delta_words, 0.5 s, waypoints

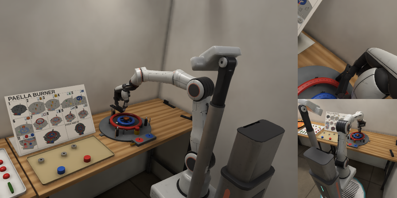R -110 643 1347, -1 100 0, -71 0 70, 23, tips 22 36 177, 22 96 178, 9 64 89, -14 61 80, -31 59 73. Base. Camera 760, 5 39 92, 99 -12 0

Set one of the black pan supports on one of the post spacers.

R down 10 near 2 tipaway 1 close 15t503525493i503476493m500500500r500500500l501500500
